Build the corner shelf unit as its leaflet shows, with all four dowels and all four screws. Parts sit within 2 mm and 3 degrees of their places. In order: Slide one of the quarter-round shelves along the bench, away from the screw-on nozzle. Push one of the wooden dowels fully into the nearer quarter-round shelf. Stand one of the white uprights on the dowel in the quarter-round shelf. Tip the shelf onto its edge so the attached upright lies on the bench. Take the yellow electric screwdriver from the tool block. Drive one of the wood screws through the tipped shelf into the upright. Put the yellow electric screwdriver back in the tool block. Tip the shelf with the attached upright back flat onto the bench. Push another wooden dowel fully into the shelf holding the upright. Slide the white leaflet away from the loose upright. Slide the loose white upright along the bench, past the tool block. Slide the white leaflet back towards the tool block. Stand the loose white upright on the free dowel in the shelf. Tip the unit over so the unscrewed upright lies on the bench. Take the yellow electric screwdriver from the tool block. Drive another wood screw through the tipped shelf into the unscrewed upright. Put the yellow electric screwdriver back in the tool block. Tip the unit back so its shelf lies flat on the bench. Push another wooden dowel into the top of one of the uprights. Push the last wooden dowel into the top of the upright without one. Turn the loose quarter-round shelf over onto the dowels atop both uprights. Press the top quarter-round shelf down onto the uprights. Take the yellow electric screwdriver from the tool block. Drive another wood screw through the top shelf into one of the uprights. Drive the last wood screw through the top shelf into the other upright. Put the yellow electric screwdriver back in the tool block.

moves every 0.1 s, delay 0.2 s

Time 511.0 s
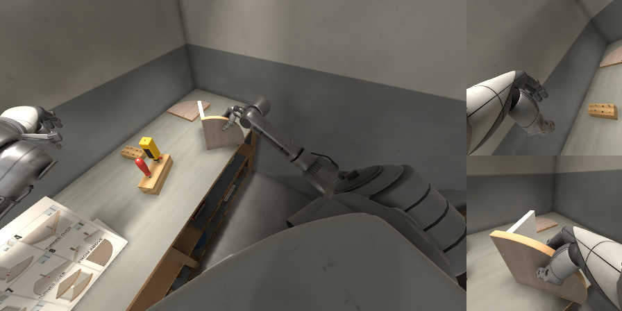C552 R486637408444581486475500597018t516533633i525567636m507567635r489568632e578621326 L365585338469590529538540417053t513484634i525415635m506414635r489414631e360590229 E470551

Rt498490501i500511501m499511501r500511500
Rt499491500i500509500m499509500r500510500
Rt499495500
hold
hold
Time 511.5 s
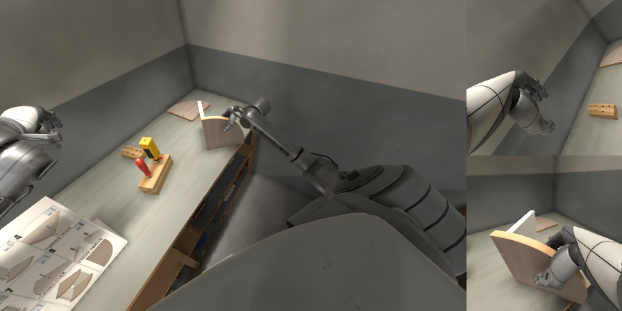C552 R486637408444581486475500597045t514520634i525581635m506582635r489582632e578621326 L365585338469590529538540417053t513484634i525415635m506414635r489414631e360590229 E470551

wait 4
R501498499
R501498498
hold
hold
R501499499
R506495500
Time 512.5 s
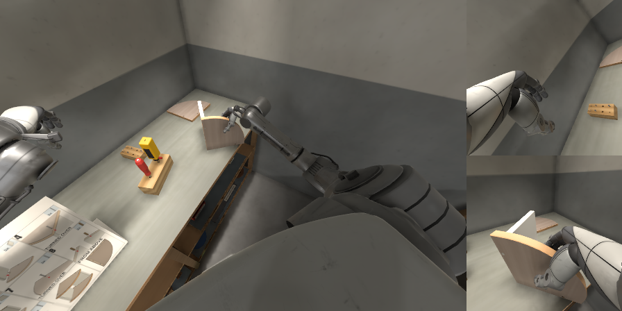C552 R487637408444581486475499597048t513519634i525583635m506583635r489584631e578621326 L365585338469590529538540417053t513484634i525415635m506414635r489414631e360590229 E470551

R513489502
R519478503
R521468504501500499500
R512463502504498495500
R499463499508496491500
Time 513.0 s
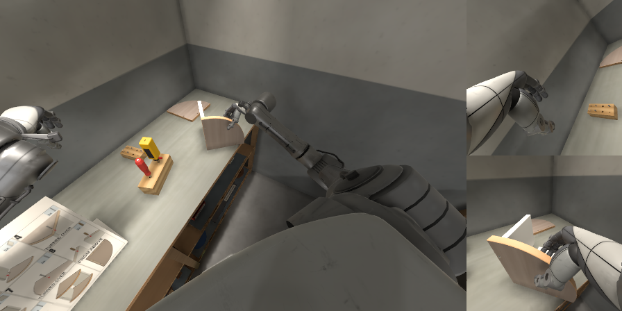C552 R494628410444582487476499597048t513519634i525583635m506583635r489584631e584617327 L365585338469590529538540417053t513484634i525415635m506414635r489414631e360590228 E470551

R487467496511494489500
R481473494513494488500
R479474493513494488500
R480473492513494489500
R482472491514494489500
